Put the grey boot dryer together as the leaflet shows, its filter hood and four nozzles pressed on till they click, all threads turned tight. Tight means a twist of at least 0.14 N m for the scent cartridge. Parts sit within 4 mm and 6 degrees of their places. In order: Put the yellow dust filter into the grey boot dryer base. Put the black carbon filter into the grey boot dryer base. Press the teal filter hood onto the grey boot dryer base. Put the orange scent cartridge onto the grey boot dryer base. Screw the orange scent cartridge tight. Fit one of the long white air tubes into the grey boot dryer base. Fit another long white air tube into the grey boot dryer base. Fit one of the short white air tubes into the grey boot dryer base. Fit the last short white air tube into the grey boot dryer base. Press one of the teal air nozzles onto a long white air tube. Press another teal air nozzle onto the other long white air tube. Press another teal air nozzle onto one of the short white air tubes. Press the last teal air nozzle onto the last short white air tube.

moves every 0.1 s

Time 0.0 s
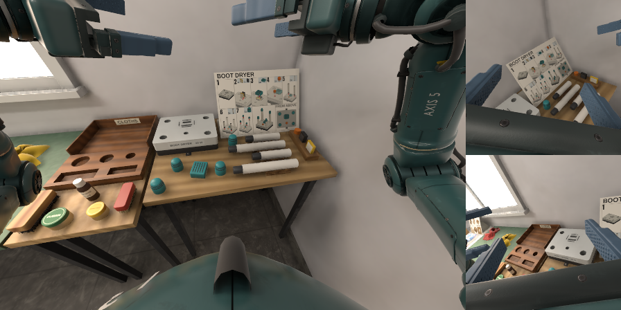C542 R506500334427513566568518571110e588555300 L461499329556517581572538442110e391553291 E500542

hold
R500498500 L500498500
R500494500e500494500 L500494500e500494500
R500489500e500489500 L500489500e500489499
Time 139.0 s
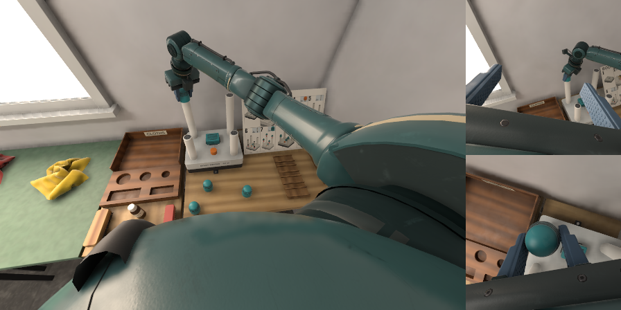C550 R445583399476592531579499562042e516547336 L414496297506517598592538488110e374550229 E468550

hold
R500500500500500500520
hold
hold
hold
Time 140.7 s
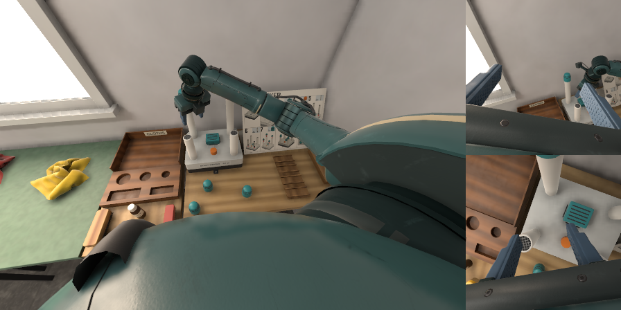C550 R457594371477593527575499566062e540564335 L414496297506517598592538488110e374550229 E468550

R515537462499498499500
R515537463499498499500
R514538463499497500500
R514538464499497500500
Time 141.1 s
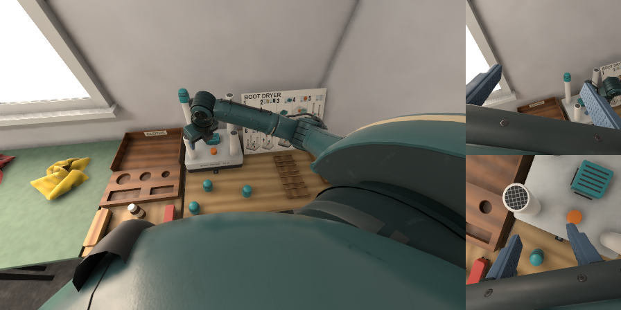C550 R464611354476594526573500569062e551573330 L414496297506517598592538488110e374550229 E468550

R514538464499498499500
R513538464499498499500
R513538465499497500500
R512537468499497500500
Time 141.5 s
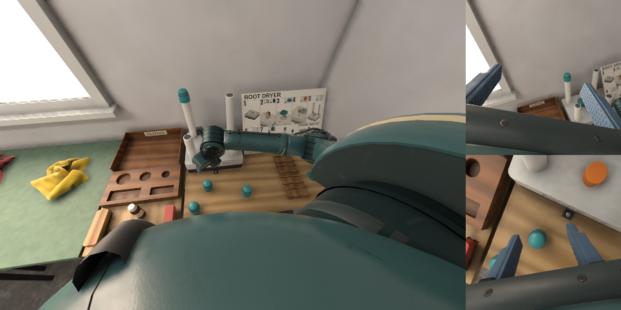C550 R470627338476594524570500572062e559580324 L414496297506517598592538488110e374550229 E468550

R510533474
R506528481500499500500
R503519489500499500500
R501509495
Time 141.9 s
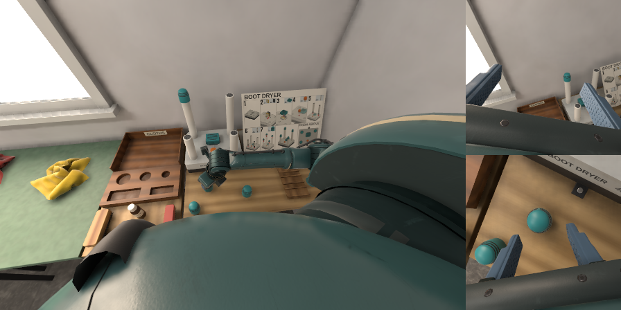C550 R473640330475594523568500573062e562584319 L414496297506517598592538488110e374550229 E468550

hold
hold
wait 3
R500499501
hold
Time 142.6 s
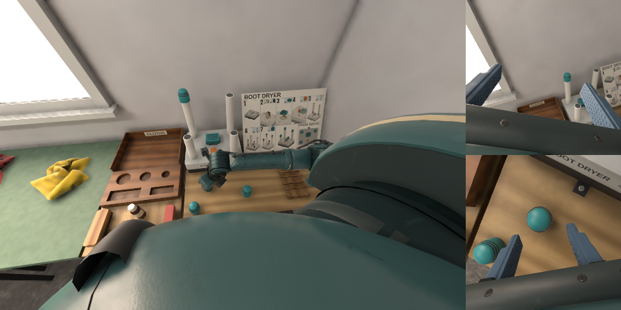C550 R473640329475594523568500573062e562584319 L414496297506517598592538488110e374550229 E468550

R500500501
hold
hold
R495509501
R490519503
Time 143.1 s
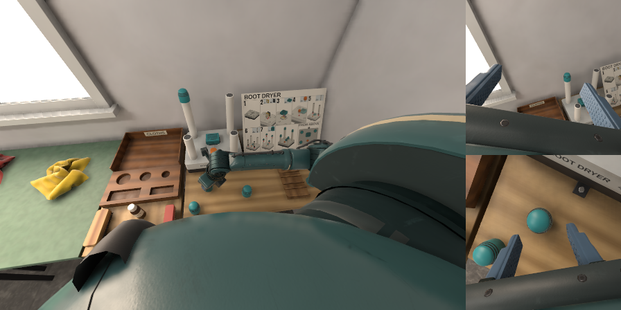C550 R472642330475594523568500573062e561585319 L414496297506517598592538488110e374550229 E468550

R489525505500499499500
R491526505
R493521505500500500500
R496515504
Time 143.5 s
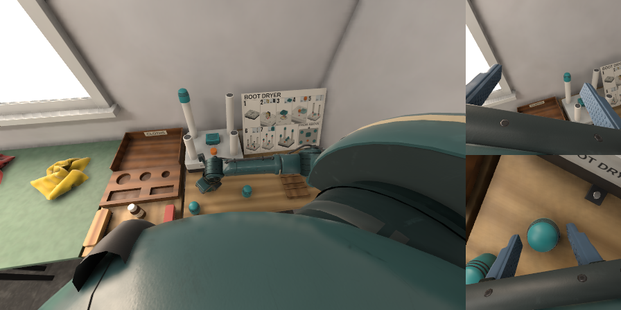C550 R468652332476594523568499573062e556588317 L414496297506517598592538488110e374550229 E468550

R498508501
R500503500
hold
hold
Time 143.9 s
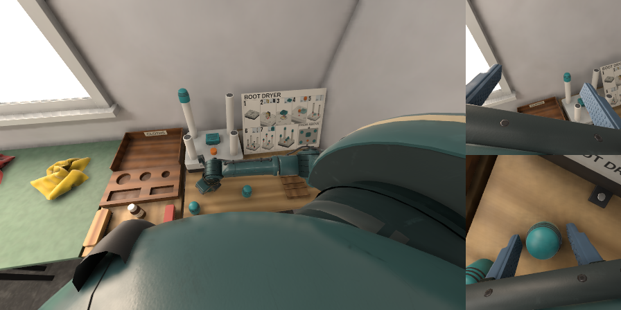C550 R468654332476594523568500573062e555589317 L414496297506517598592538488110e374550229 E468550

R500500500500500500471
hold
hold
hold
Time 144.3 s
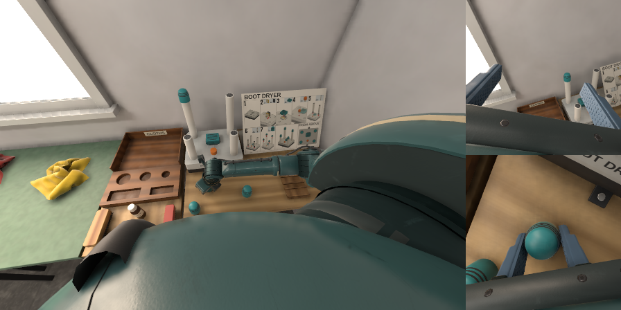C550 R468654332476594523568500573042e555589317 L414496297506517598592538488110e374550229 E468550

hold
hold
R500492501500501500500
R501480502
R503469507500503500500e505493506
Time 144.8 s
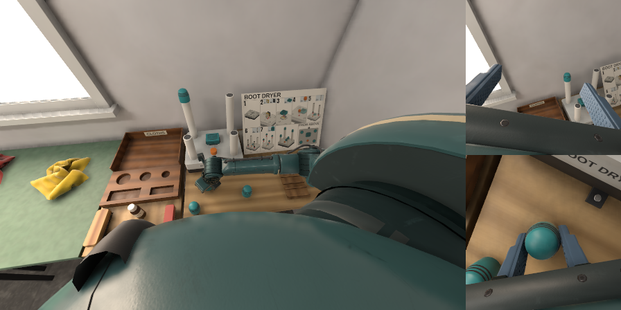C550 R468650333476594523569500573042e556587318 L414496297506517598592538488110e374550229 E468550

R505461514500505500500e505490509
R507458520500506500500e505486512
R509457525500506500500
R511459527499506499500
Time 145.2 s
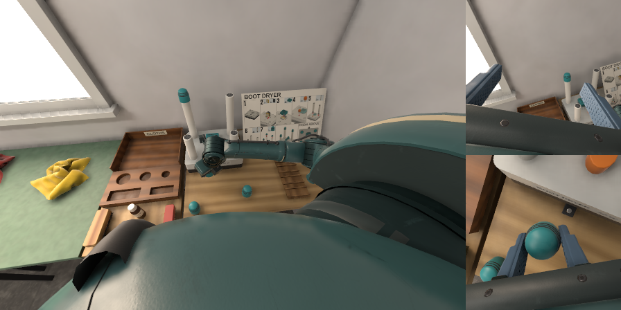C550 R470634339478594525574500568042e558581323 L414496297506517598592538488110e374550229 E468550

R511460529499506499500
R511461530500506500500
R511462531500506500500
R512463532500506500500
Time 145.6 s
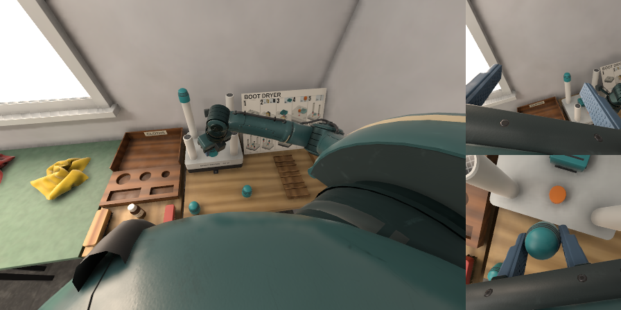C550 R475616352480595526580500560042e560573328 L414496297506517598592538488110e374550229 E468550

R512464533500506500500
R513465533501506500500
R513465533501506500500
R513465535500506500500
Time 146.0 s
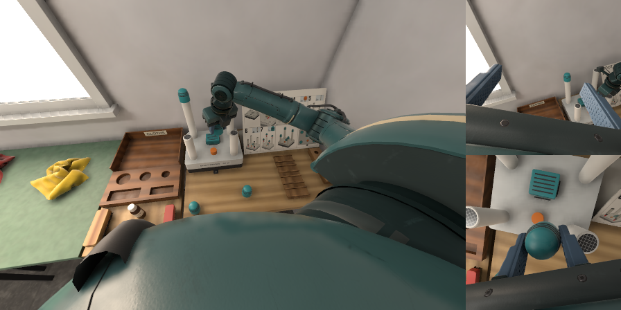C550 R481598369483594528586500552042e561565333 L414496297506517598592538488110e374550229 E468550

R513466536500506499500
R514468536500506499500
R514469536500506500500
R514471537500506500500
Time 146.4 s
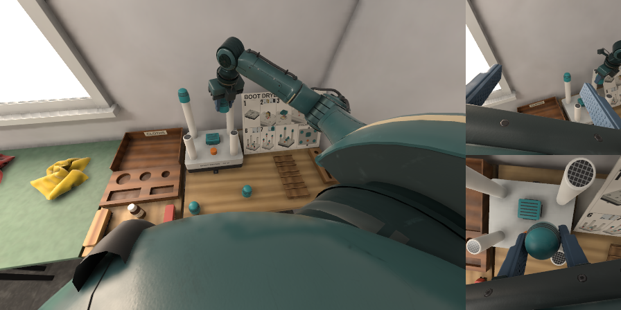C550 R487584385486595529590500544042e558557336 L414496297506517598592538488110e374550229 E468550

R514475536501506500500
R511485531501505500500
R508498523501504500500
R505504514
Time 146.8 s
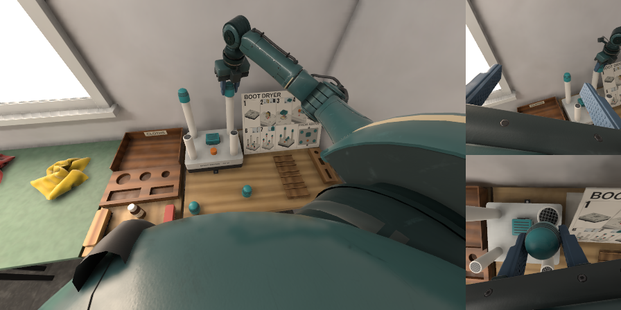C550 R492577399489595530593499537042e554552339 L414496297506517598592538488110e374550229 E468550

R502503506500501500500
R500501501
hold
hold
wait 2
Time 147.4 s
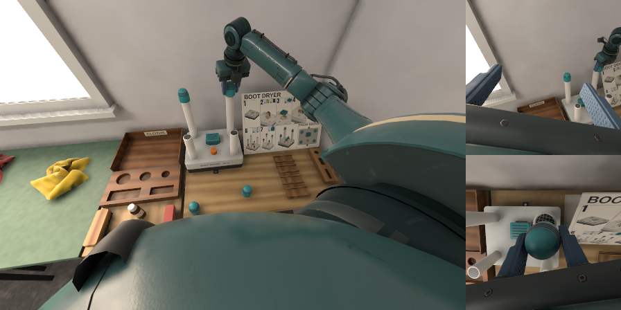C550 R493578400489595530593499536042e554552339 L414496297506517598592538488110e374550229 E468550

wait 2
R500501501
R500501503
R499501504
R499501505
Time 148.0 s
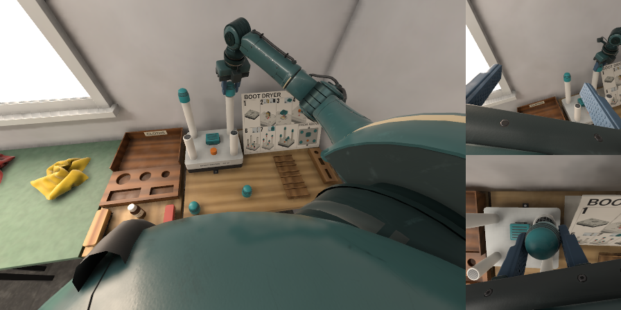C550 R493579401489595530593500536042e553552339 L414496297506517598592538488110e374550229 E468550

R499501506
R499501506
R499501505
R500502504
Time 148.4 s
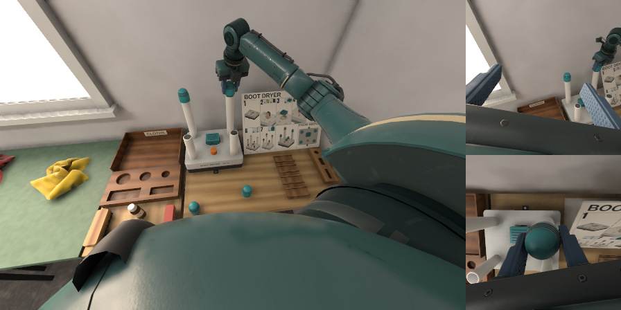C550 R492579404489595530593499536042e552551339 L414496297506517598592538488110e374550229 E468550

R500503503
R500505501
R500506500
R500506500
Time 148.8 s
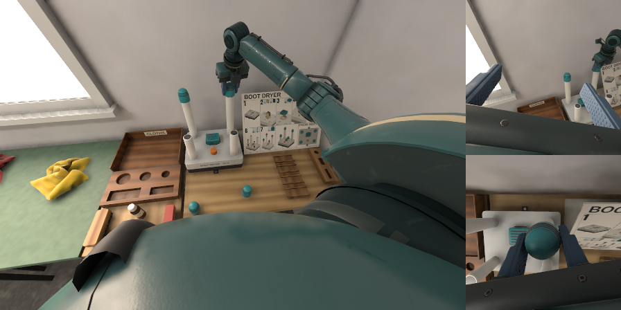C550 R492581404489595530593499536042e552552339 L414496297506517598592538488110e374550229 E468550

R500506500
R500506500
R500506500
R500508500
